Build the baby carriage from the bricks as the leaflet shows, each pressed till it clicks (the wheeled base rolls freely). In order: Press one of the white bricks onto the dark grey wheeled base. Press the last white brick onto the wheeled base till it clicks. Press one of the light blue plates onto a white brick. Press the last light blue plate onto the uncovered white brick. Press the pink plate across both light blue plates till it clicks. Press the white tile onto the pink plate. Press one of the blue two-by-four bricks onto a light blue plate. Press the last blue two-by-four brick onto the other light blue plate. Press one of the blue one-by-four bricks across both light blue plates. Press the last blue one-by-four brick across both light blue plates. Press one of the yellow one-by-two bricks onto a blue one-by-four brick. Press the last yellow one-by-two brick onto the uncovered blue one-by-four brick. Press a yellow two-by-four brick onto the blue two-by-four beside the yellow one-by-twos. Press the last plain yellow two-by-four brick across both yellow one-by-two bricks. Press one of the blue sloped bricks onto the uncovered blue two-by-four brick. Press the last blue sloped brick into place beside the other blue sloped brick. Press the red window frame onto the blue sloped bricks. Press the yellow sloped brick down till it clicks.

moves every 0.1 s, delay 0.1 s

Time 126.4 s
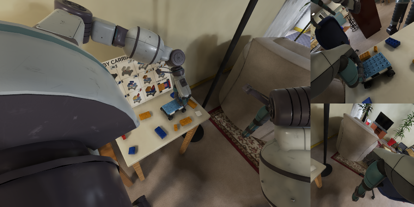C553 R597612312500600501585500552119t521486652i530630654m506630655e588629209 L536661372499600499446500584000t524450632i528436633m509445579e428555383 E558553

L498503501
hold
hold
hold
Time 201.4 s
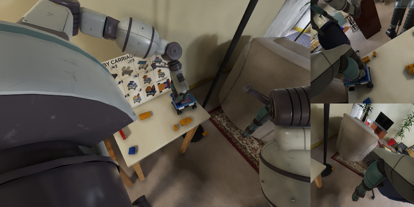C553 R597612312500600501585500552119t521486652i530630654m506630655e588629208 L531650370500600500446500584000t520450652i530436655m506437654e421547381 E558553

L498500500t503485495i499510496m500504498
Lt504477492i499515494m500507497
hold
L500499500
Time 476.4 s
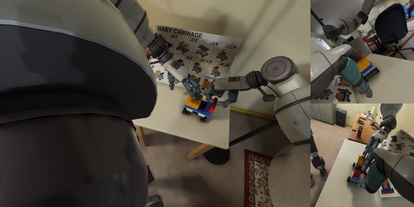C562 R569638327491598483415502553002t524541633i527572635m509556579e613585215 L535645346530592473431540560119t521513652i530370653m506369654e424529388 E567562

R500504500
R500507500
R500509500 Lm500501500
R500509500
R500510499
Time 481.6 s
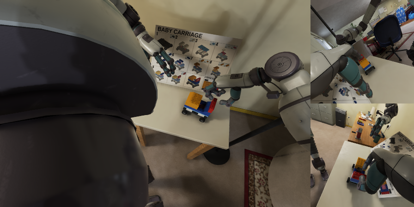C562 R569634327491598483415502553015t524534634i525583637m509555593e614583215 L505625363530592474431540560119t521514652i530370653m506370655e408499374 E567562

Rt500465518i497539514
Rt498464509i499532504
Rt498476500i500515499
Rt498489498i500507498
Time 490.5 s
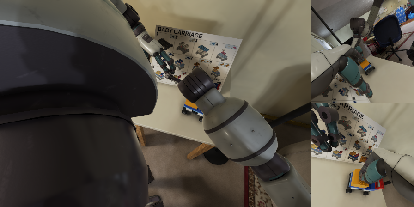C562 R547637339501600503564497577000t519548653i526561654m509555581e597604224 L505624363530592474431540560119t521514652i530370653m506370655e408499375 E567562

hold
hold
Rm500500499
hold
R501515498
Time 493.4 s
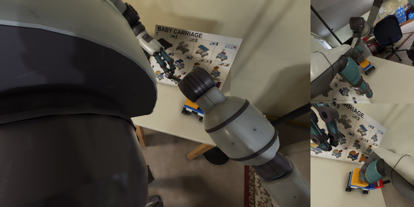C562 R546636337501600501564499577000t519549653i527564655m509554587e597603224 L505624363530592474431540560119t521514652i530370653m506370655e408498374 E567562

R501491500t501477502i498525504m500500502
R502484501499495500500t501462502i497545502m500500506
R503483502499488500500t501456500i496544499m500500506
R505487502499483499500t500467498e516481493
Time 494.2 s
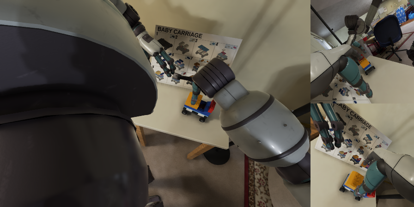C562 R549628338503600499537500593070t520496653i522619655m509554592e605594222 L505625363530592474431540560119t521514652i530370653m506370655e408498374 E567562

R507493503499481499500e513484491
R507494503500481499500t501502500i500499499e512483492
R507495503500481499500t500501500
R507494503500481499500
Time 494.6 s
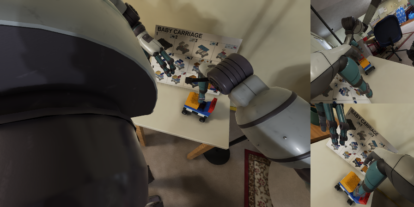C562 R552625339506600499510501599068t521498653i522618655m509554592e610587219 L505624363530592474431540560119t521514652i530370653m506370655e408498374 E567562

R508494502500482500500i499500500
R508495503500482500500
R508496503500481499500
R508495503500481499500
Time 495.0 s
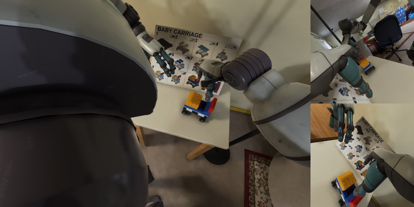C562 R555623341508600500483501599068t521498653i521618654m509554592e614580216 L505624363530592474431540560119t521514652i530370653m506370655e408498374 E567562

R507495502500481499500e508482499
R508495503500481499500
R508495503500481499500
R509495503500482499500
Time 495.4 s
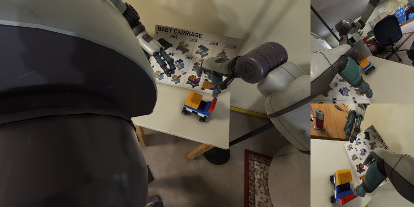C562 R558621342510599503457502590068t521498653i521618654m509554592e617573216 L505624363530592474431540560119t521514652i530370653m506370655e408498374 E567562

R508496503500482499500
R508496503501481499500
R509496503501481499500
R509496503501481499500
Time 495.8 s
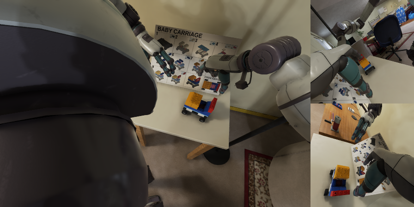C562 R562619343511599507434502575068t521498653i521618654m509554592e618569217 L505624363530592474431540560119t521514652i530370653m506370655e408498374 E567562

R508496503500481499500e499494508
R508497503501481499500e498495509
R509497503501481499500
R509498503501482499500
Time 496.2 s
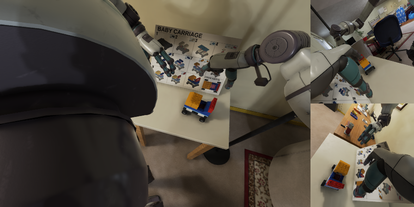C562 R565617345510599511416502554068t521498653i521618654m509554592e618568220 L505624363530592474431540560119t521514652i530370653m506370655e408498374 E567562

R509497503501482499500
R509497503501481499500
R509497503501481499500
R509498503501481499500
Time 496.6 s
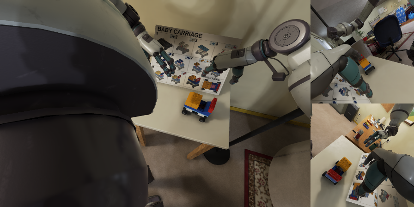C562 R569616346507598516404502529068t521498653i521618654m509554592e616568224 L505624363530592474431540560119t521514652i530370653m506370655e408498374 E567562

R509497504501481499500e495494516
R510498503501482499500e495492516
R510498503501482499500
R510498503501481500500e494490517
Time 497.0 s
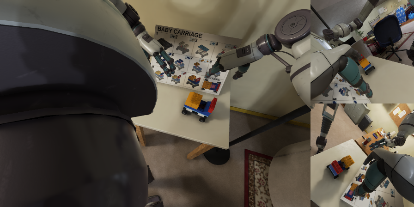C562 R573615347504598519400503503068t521498653i521618654m509554592e614567230 L505624363530592474431540560119t521514652i530370653m506370655e408498374 E567562

R509499504501481500500e496483518
R510498504501482499500e496481518
R510499504501482499500e493487518
R510499504501481500500e490492519
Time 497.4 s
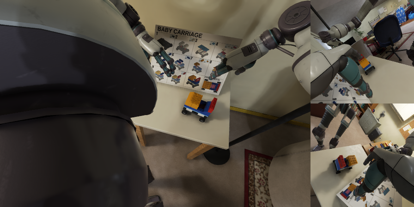C562 R577614349498598522403504476068t521498653i521618654m509554592e612561237 L505624363530592474431540560119t521514652i530370653m506370655e408498374 E567562

R509501504501481500500e491490518
R509501504502482500500e493482518
R510501503501482500500e492482518
R510501503501481500500e489488519
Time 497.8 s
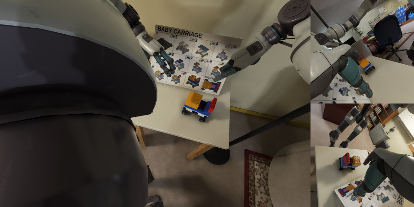C562 R580615351491597523413504450068t521498653i521618654m509554592e608557245 L505624363530592474431540560119t521514652i530370653m506370655e408498374 E567562

R509505504501481500500e486495520
R508507504501484500500
R506511503501488500500
R503512501500492500500
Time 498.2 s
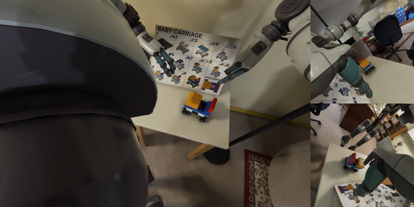C562 R584617352485596522428504430068t521498653i521618654m509554592e603553252 L505625363530592474431540560119t521514652i530370653m506370655e408498374 E567562

R502506500500496499500
hold
R500500500
hold
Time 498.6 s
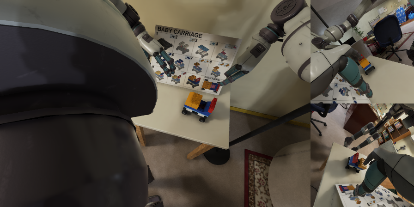C562 R584619352484596521432505426068t521498653i521618654m509554592e601554255 L505624363530592474431540560119t521514652i530370653m506370655e408498374 E567562

hold
hold
hold
hold
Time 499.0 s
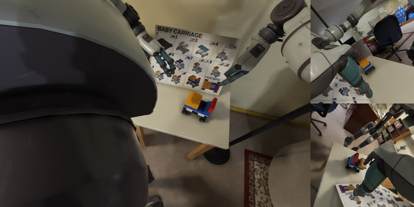C562 R584619352484596521432505427068t521498653i521618654m509554592e601554255 L505625363530592474431540560119t521514652i530370653m506370655e408498374 E567562

hold
hold
hold
hold
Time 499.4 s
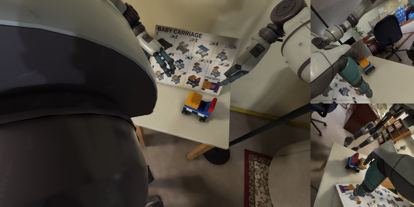C562 R584619352484596521432505427068t521498653i521618654m509554592e601554255 L505624363530592474431540560119t521514652i530370653m506370655e408498374 E567562

done
